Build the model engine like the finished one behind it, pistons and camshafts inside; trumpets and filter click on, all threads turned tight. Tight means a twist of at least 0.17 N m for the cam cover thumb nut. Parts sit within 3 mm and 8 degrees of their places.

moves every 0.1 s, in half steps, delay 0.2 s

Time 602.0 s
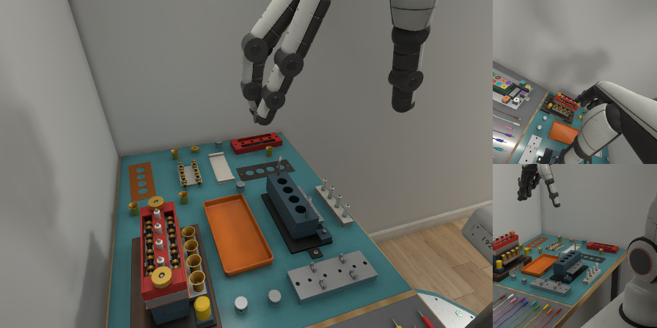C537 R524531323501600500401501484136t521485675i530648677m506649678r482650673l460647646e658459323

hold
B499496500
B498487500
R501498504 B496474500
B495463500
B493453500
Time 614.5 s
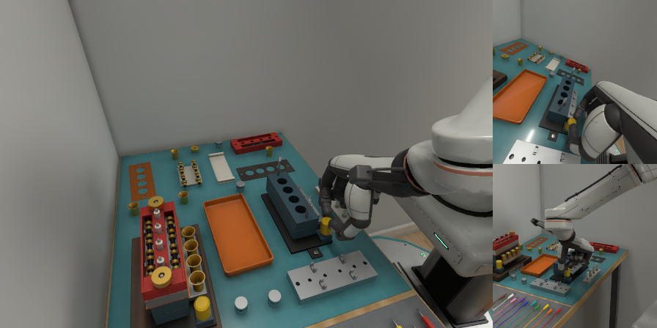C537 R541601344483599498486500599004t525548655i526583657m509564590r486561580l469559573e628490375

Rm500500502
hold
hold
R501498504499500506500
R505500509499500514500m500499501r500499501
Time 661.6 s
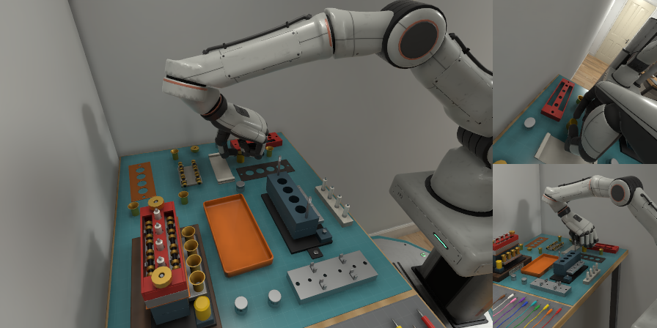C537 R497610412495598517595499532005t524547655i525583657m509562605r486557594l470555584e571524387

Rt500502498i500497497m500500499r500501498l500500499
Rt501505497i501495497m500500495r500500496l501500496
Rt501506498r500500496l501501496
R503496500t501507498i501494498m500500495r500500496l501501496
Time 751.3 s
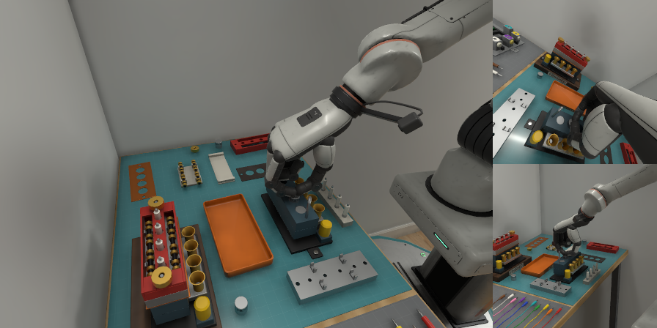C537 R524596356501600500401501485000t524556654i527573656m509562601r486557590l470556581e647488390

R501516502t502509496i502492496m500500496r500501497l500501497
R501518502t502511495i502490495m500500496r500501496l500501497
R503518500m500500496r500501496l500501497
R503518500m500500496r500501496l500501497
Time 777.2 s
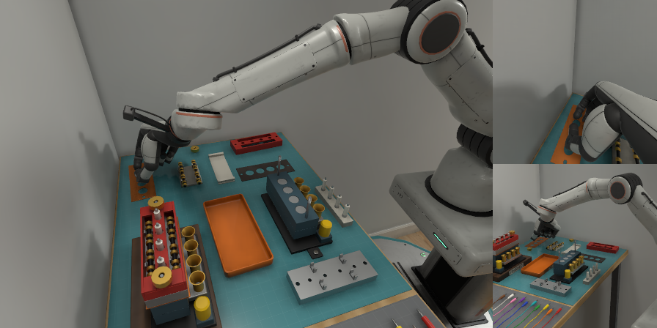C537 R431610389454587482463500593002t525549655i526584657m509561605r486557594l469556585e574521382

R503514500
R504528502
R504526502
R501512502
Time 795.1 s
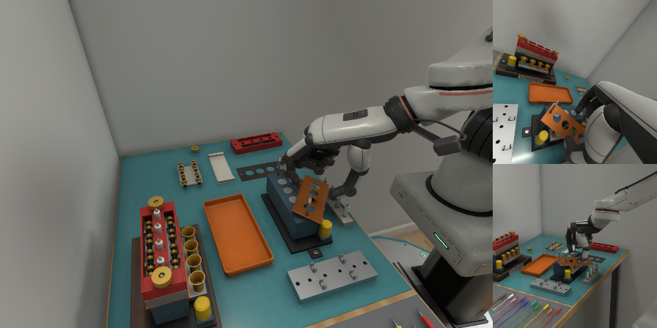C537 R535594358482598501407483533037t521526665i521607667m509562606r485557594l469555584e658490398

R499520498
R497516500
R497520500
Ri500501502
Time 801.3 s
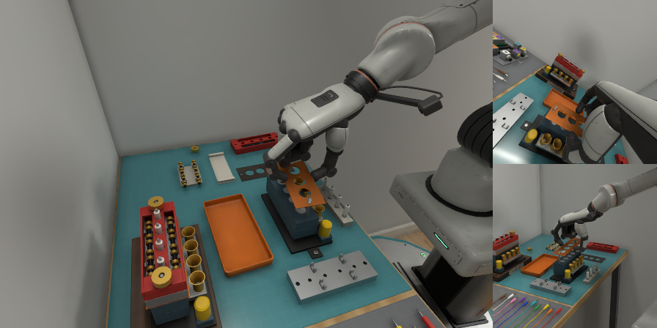C537 R525588358487599495405486471030t523532657i524602658m509564590r485561580l468560573e657489391

R500498500
hold
R501498502498500501500
R501498502
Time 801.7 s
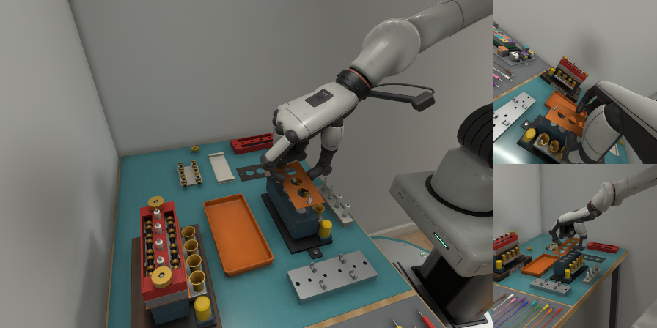C537 R524588357488599494407486466030t523532657i524602658m509564590r485561580l468560573e656489390

hold
hold
R501500502498500501500
R501500502497502503500
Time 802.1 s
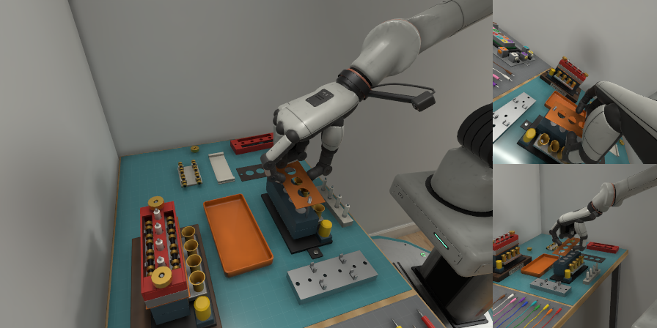C537 R524588357487599493407486466030t523532657i524602658m509564590r485561580l468560573e656489390

R501500502497502503500
hold
hold
R501498502
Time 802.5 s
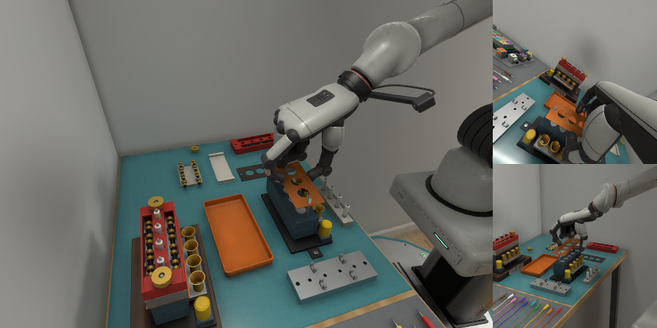C537 R524588357485599492407484467030t523532657i524602658m509564590r485561580l468560573e657489390

hold
R501500502497500500500
R501500502496498498500
R501502502495498497500
R500502503492500496500
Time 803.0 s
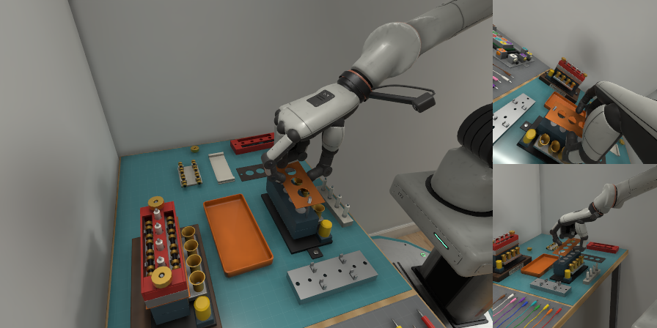C537 R524588357486599491407484467030t523532657i524602658m509564590r485561580l468560573e657489390

R500504503490500498500
R501504502493500498500
R501502502496500498500
hold
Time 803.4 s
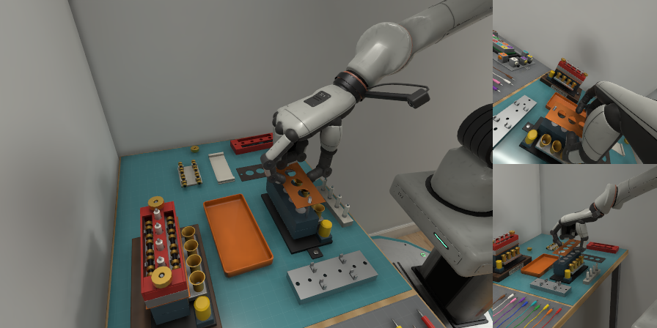C537 R524589357488598485407484467030t523532657i524602658m509564590r485561580l468560573e655489389

hold
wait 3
R500498500
hold
hold
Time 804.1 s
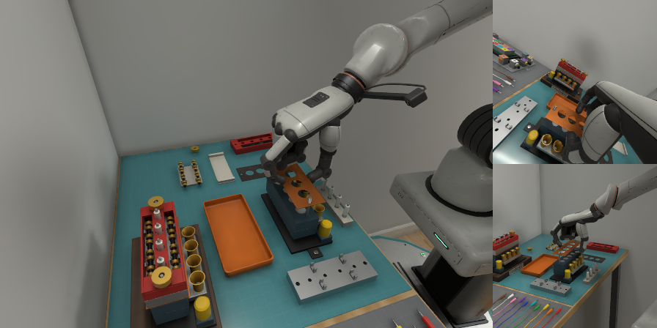C537 R524589357489598484407484468030t523532657i524602658m509564590r485561580l468560573e655489389

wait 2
R501502502500502500500
R501506502
R501508502
R500510500
R500510500502500499500
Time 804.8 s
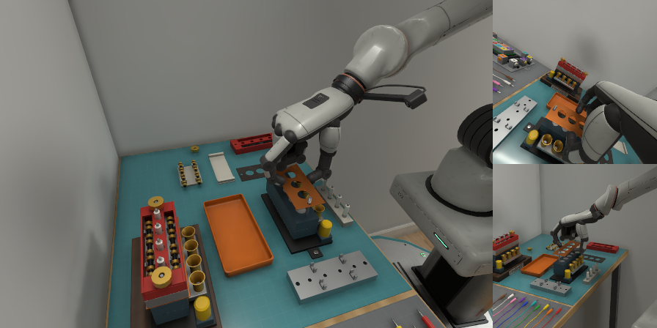C537 R524590357489598484406484469030t523532657i524602658m509564590r485561580l468560573e654489389

R500510500503500497500
R500510500
R501510502503500500500
R501508502504502499500
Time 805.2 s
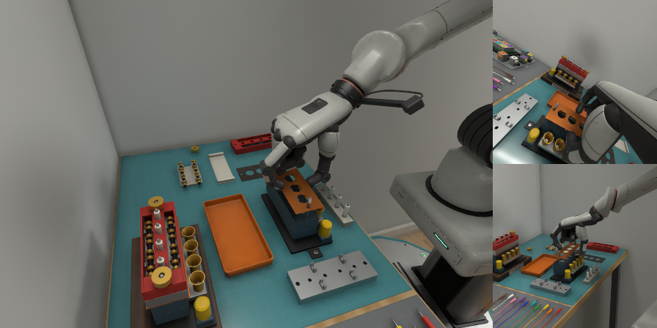C537 R524593357490598485406486468030t523532657i524602658m509564590r485561580l468560573e652489389

R500508500
R500508500504500499500
R502510499
R502510499503500500500
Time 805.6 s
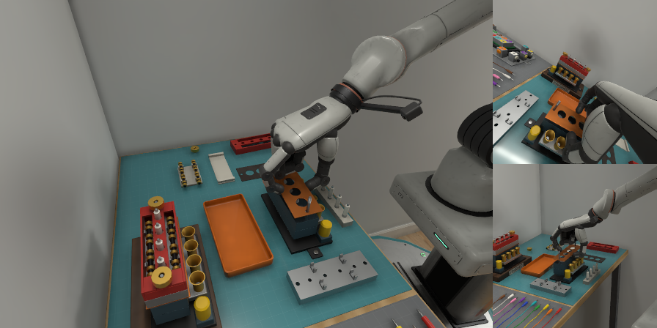C537 R524595357490599488406487469030t523532657i524602658m509564590r485561580l468560573e651488389

R502510499504500499500
R502510499504500502500
R502508499504500502500
R503506500r500501499
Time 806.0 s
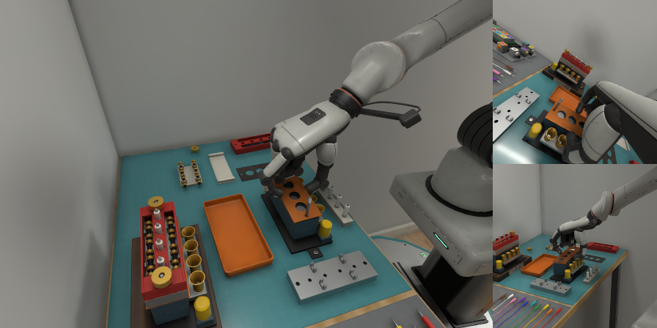C537 R524598357491599491406488468030t523532657i523602658m509564590r485561580l468560573e650488390

R503498500500500500500t501510494i502487495
R503496500497500500500
hold
Rt501512496i502485495
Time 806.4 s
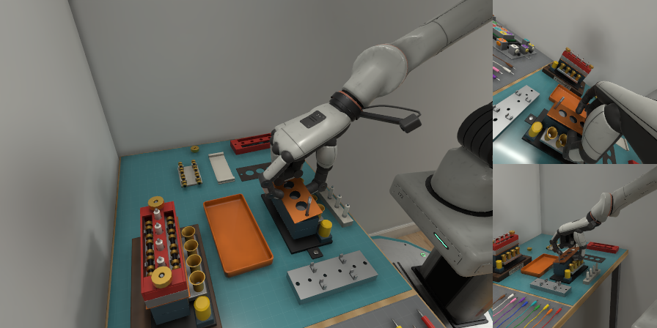C537 R524598357490599492406488468025t523535656i524600657m509564590r485561580l468560573e650488390

hold
hold
R503498500t501511497i502487496r500499500
Rt499505505i500494503m500499506r500497504l502497503
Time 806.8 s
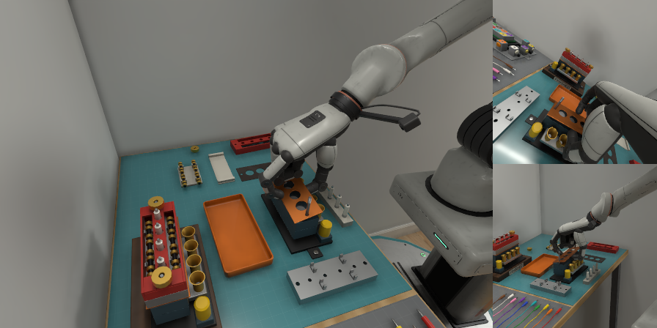C537 R524598357491599491406488468025t523535655i523599657m509564590r485561580l468560573e650488389

Rt498495512i498505511m500498512r500497510l502495506
Rt501488513i498510511m500501511r500497511l501497510
Rt502487508i499511508m500500509
Rt499487504r500500503
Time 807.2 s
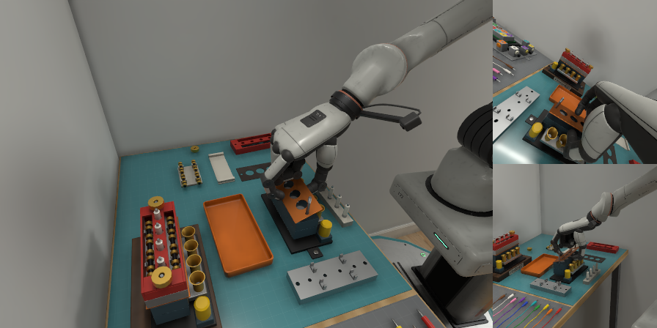C537 R525598357490599491406488468024t522535661i522599663m509562596r486558585l470556576e650488390

Rt500488502i500501501m500499503r500500502l501500502
Rt496489500
Rt493488500
Rt494486500
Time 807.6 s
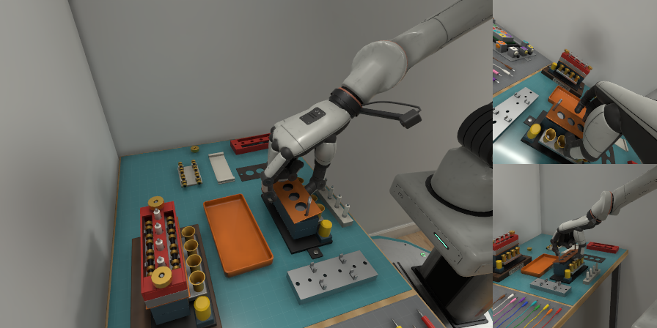C537 R524597357490599491406488468031t523533666i521610671m509562605r486557593l470555584e650488390

Rt495485501
R505504503t496485501
R505502503t497484502
R504500502t498485502
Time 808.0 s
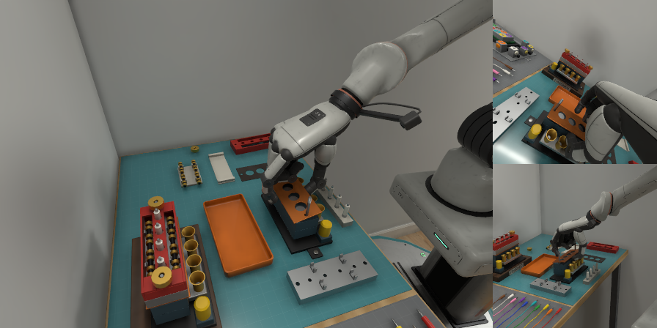C537 R524597357490599491406488469034t519531663i521609671m509562606r486557594l470555584e650488390

R504500499
R506498501t501490501
R504494502
R503492500t502494501
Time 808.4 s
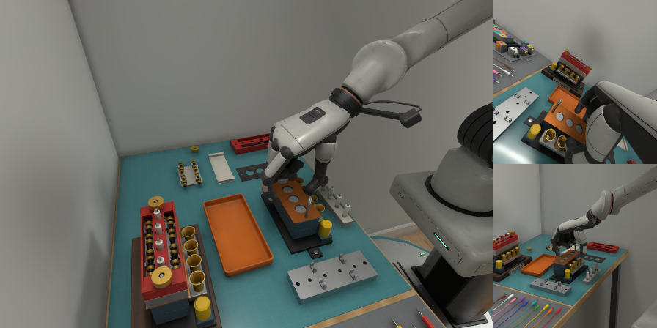C537 R524596357491599491406488468044t517521664i521609671m509562606r486557594l470555584e651488390

R500490500t502503502
R500490500t502509503
R500492500t502509503
R501494502
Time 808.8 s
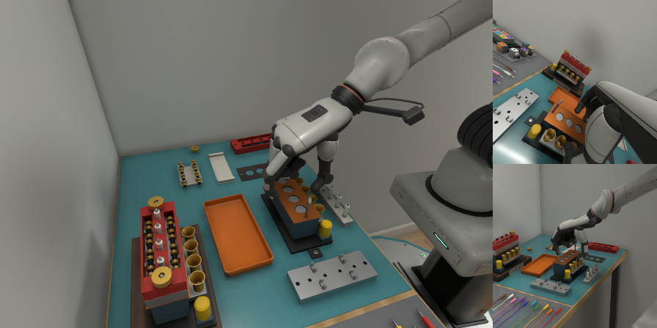C537 R525595357490599491406488468050t520515666i521609671m509562606r486557594l470555584e652489390

hold
hold
R500500500
hold
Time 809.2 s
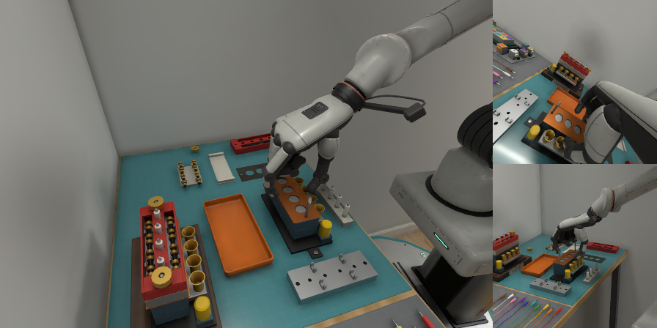C537 R525594357490599491406488468040t522524669i521609671m509562606r486557594l470555584e652489390

R500498500
R501486502
R501474502
R501478502
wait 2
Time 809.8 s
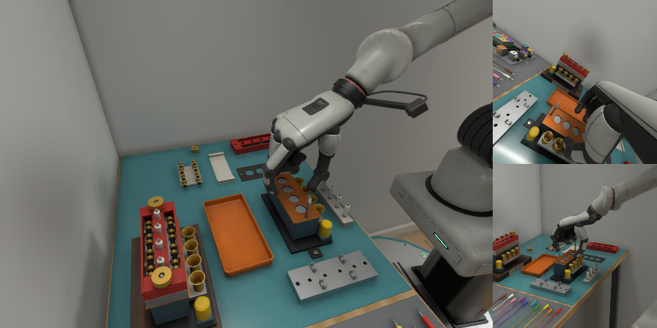C537 R524590357490599491406488468040t522524669i521609671m509562606r486557594l470555584e654489390

hold
Rt500496502i501504502m500500504
Rt503485507i503517507m499503527
Rt501475508i505530507m498532558
Rt496474505i507527504m499565561
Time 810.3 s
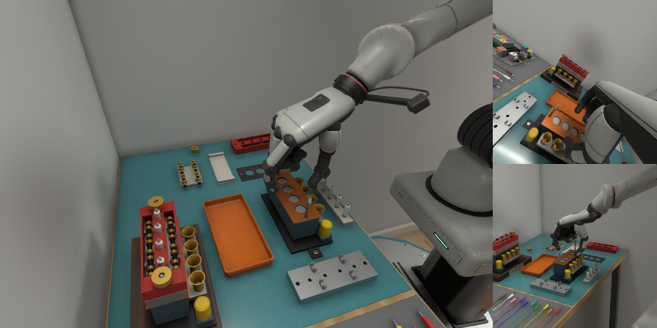C537 R525590357490599491406488468045t522521670i522613673m509561609r486557594l470555584e654489390

Rt500477500i509519499m501570538
Rt500486497i507508498m502553511
Rt501493498m502527501
hold
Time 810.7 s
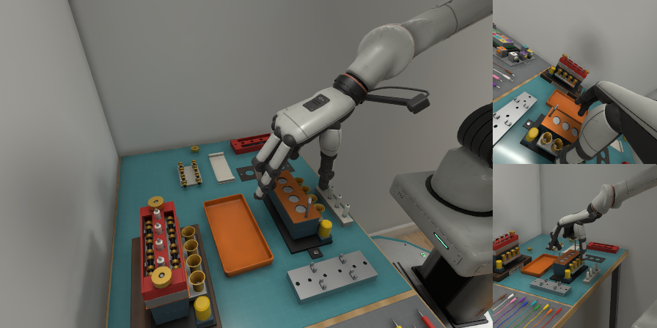C537 R525590357490599491406488468129t522489676i531646678m508631678r486557594l470555584e654489390

hold
hold
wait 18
R502480499t500512502i500491501m500494500
R503464495500496500500t500517502i500485501m500489500
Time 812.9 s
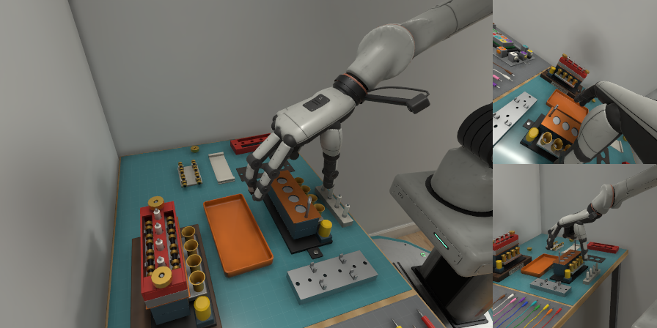C537 R525590357490599491406488468136t522484675i534648677m509649678r486557594l470555584e654489390

R511462476502480499500t499516501i500486500m500488500
R520476455503466497500t499511500i500489500m500488500
R523488445503458497500t500511500i500488500m500488500
R522496448502452496500t500513500i500487500m500488500
